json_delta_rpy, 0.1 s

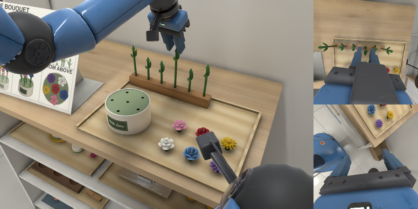R 332 -196 985, 44 19 -88, 84 -42 34, 94. L 718 100 1034, 42 -3 -91, -9 -100 0, 26. Base. Camera 90 -211 1375, 67 40 -62, 51 -86 -1

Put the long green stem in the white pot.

{"left": {"position": {"x": 2.2, "y": 0.0, "z": -7.0}, "rotation": {"roll": -0.5, "pitch": 0.0, "yaw": 0.0}, "grip": 0.00}}
